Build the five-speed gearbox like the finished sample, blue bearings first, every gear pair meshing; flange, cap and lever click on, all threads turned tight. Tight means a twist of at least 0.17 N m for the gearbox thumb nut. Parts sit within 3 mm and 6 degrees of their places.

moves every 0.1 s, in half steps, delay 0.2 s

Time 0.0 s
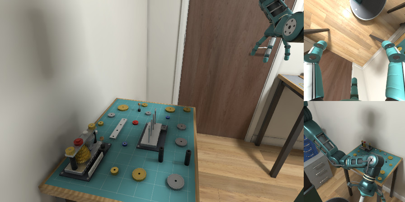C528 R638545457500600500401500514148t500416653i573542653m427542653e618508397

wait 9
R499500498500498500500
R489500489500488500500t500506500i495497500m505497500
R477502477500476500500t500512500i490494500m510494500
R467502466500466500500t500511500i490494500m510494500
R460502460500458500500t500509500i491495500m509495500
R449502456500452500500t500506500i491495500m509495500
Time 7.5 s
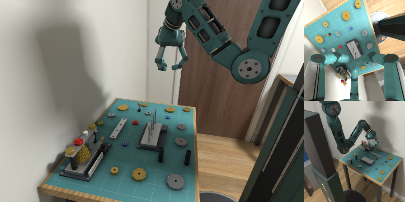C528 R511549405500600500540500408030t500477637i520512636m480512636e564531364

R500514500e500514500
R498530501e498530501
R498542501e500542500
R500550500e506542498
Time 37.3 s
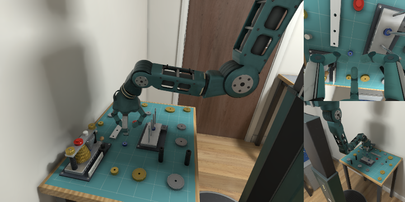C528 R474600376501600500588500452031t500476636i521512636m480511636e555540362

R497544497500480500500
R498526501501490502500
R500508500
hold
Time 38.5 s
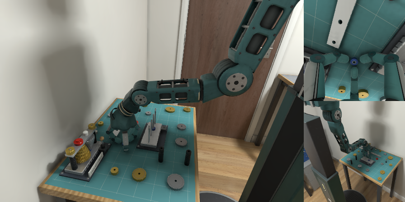C528 R472615374500600500596500472031t500476636i521512636m480511636e552539362

hold
hold
Rt500505500i496498500m504498500
hold
Rt500505500m504498500
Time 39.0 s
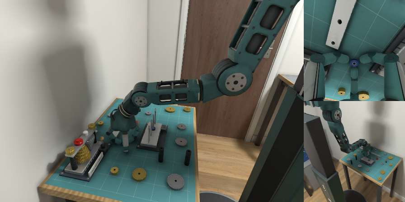C528 R471616374499600500596500472030t500476636i520512636m480511636e551539362

Rt500504500i496498500m504498500
Rm504498500
Rt500503500i496498500m504498500
Rt500503500i496498500m501499500
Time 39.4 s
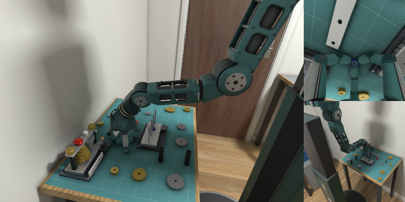C528 R471616374499600500596500472021t500482636i517510636m484509636e551539362

Rt500501499i498499499m502499499
Rt500504497i494496495m507496495
Rt500507495i489494492m511494492
Rt500507495i489494492m511494492
hold
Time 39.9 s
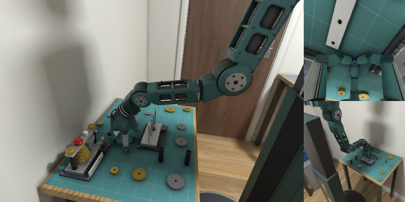C528 R472616374500600500596500472016t500484636i514508636m486508636e552539362

hold
R500480500
R500458500499502498500
R500446500500514500500
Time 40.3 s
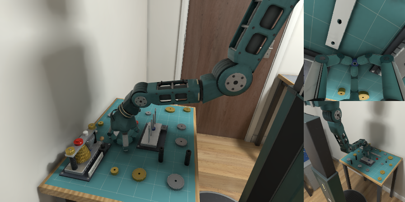C528 R472616374500600500596500472015t500485635i514508635m487507635e552539362

R503442501500528500500
R508442503500534500500
R513446505499534498500
R523450508499534498500
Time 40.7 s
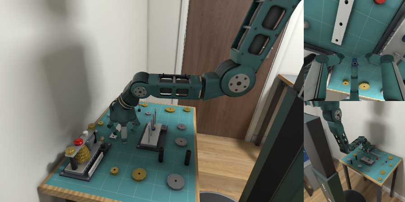C528 R472606374499600500592500462015t500485635i514508635m487507635e554540362

R530452509502536499500
R538460513502534499500
R543466515499534498500
R548472517499534498500
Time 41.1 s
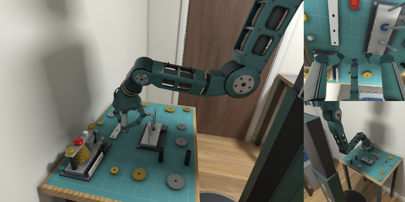C528 R476595376499600500579500439015t500485635i514508635m487507635e557540361

R551482518499534498500
R551494520500534500500
R553502517502534499500
R545508516501530497500
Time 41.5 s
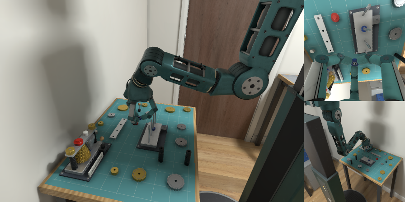C528 R486589379500600499562500421015t500485635i514508635m487507635e562541361

R535512512499526498500
R520510507500516500500
hold
hold
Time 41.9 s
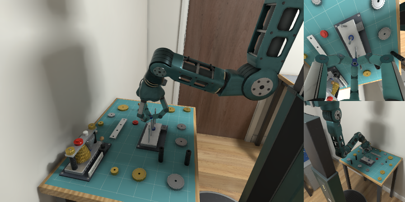C528 R496590382500600499542500409015t500485635i514508635m487507635e569541361

hold
hold
R497502499
R497506499
R498508501
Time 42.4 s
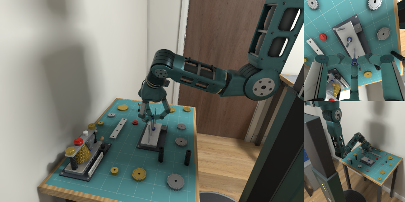C528 R497591383500600500540500408015t500485635i514508635m487507635e569541360

R500512500
R500512500
R500508500
hold
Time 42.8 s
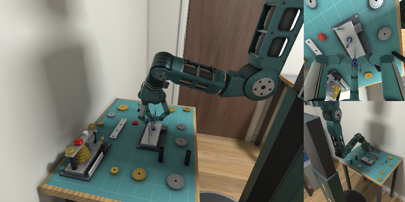C528 R496593383500600500540500408015t500485635i514508635m487507635e569541361

hold
Rt500503498i494497496m506497496
Rt500500501i499500500m501500500
Rt500499500i501500500m499500500
Rt500498500i501501500m498501500
Rt500497500i502501500m498501500
Rm498501500
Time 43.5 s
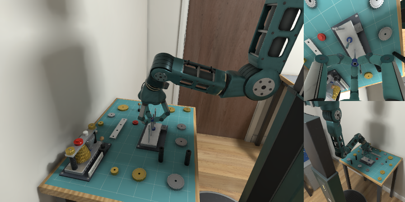C528 R496593383500600500540500408016t500484636i515509635m487508636e569541360

hold
Rm498501500
R500494500t500499500
R502484499t500499501i500500501m499501501
R502478499499500498500t500499501i501500501
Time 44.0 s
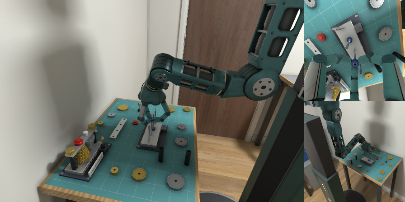C528 R496593383500600500540500408021t500482635i517510636m484509636e569541360

R502478499t500499501
R501482502
hold
hold
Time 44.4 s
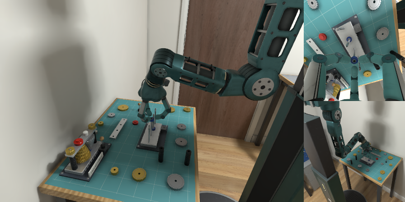C528 R497589383500600500540499408023t500480636i517510636m483510636e569541361

hold
R497500499t500505500i496498500m504497500
R497502499503500501500
Rt500505500i496497500m504497500
R502504499t500500499i499499499m501499499
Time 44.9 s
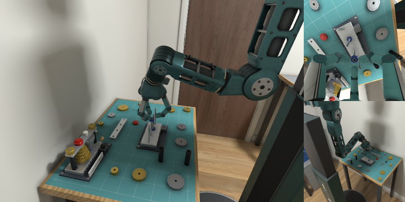C528 R497588383501600499540499408022t500481637i517510636m483510637e568541361

Rt500501499i498499499m502499499
R500504500
hold
R500502500
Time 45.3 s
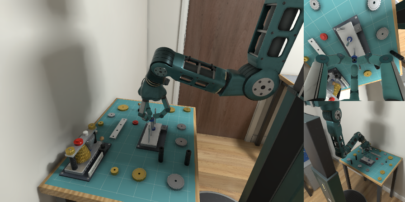C528 R497589383500600501540501408014t500485636i513508636m487507636e569541361

R500502500
R500504500m501500500
R500506500t500501501i500500501m500500501
R501508502t500501500i499500500m501500500
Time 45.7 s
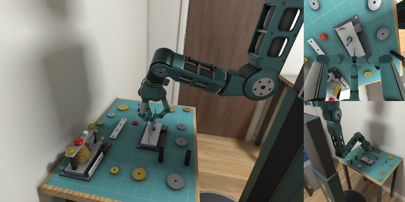C528 R497590383500600501540500408012t500486636i512507635m488507636e569541361

R501514502
R500518500t500500501i500500501m500500501
R502524499
R502530499t500499502i500500501m500500501
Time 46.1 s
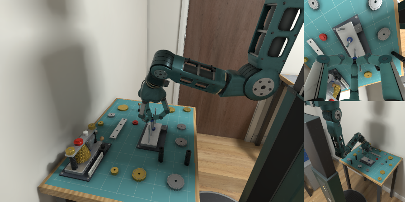C528 R497591383500600501540501408010t500487635i512507635m489506635e569541361

R502538499
R502542499t500498502
R502542499
R504542498
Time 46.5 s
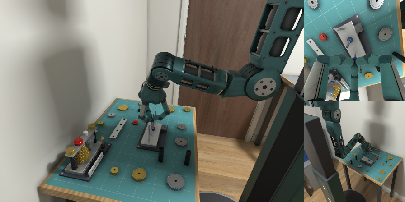C528 R496593383499600501540502408007t500489633i511506633m490506633e569541361

R504546498
R504546500
R504544498
R504544498
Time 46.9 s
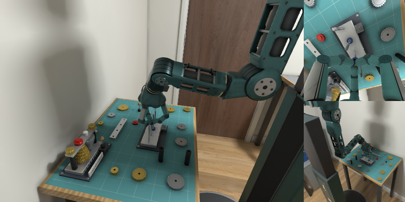C528 R496596383499600501540502408006t500489632i510506632m491505632e569541360

R504544498
R504544500
R504544500
R504544498
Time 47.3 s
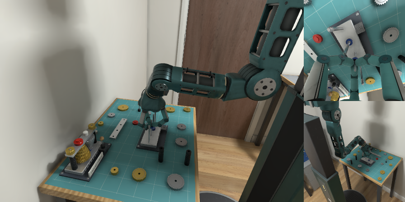C528 R496600383499600501540502408006t500489632i510506632m491505632e569541360

R504544498
R504544500
R504544500
R504544498
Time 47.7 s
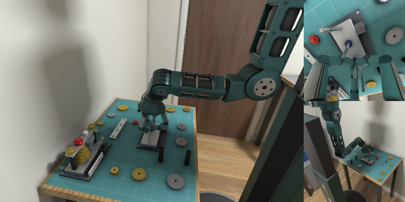C528 R496604383499600501540502408006t500489632i510506632m491505632e569541361

R504544498
R504544500
R504538500
R504532500
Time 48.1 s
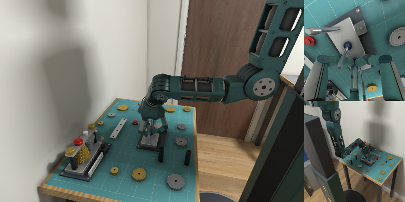C528 R496608383499600501540502408006t500489632i510506632m491505632e568541361

hold
hold
hold
R504512498i502501504m498501503
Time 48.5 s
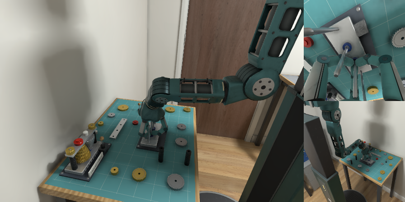C528 R496610383499600501540502408006t500489632i510506632m491505632e568541361

R504496498t500494504i504502505m496503504
R503476501t500492503i507504504m493504503
R500454500t500492502m493504502
R502426499
R502410499
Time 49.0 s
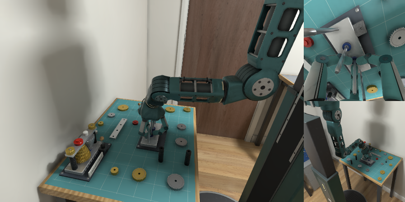C528 R496608383500600501540500408015t500484636i513508636m487507635e569542361

R500412500
R500428500
R500460500
R498486501
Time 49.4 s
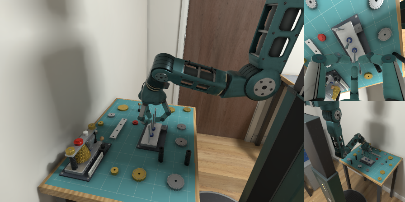C528 R497591383500600501540501408024t500480636i517510636m483510636e569541360

hold
hold
hold
R500500500
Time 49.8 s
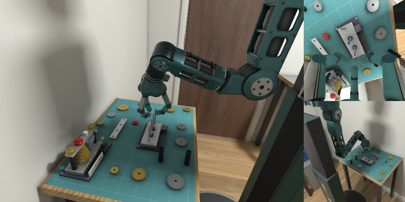C528 R497585383500600501540501408024t500479636i517510636m483510636e568541361

Re496512502
Re494522500
Re492530501
Re489532500
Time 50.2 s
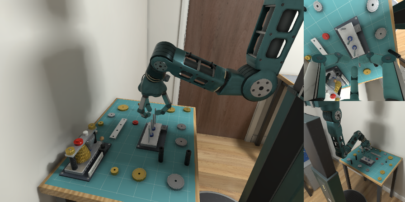C528 R497585383500600501540501408024t500479636i517510636m483510636e568542361

Re487536501
Re486538502
Re483540501
Re481538501
